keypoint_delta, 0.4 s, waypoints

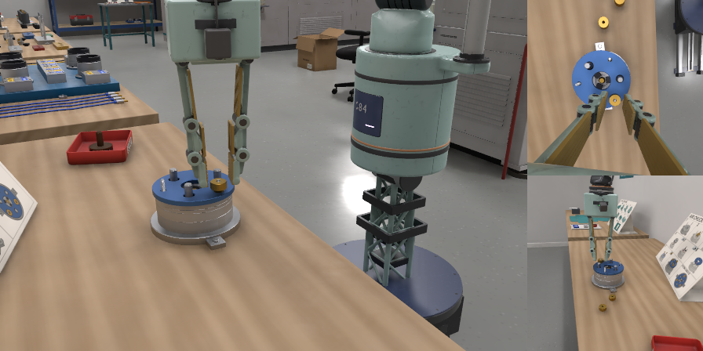R -70 275 719, 0 100 0, 98 0 22, 34. Camera 1231, 0 37 93, 100 1 0

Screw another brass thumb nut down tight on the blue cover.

R495472515515499472484499527
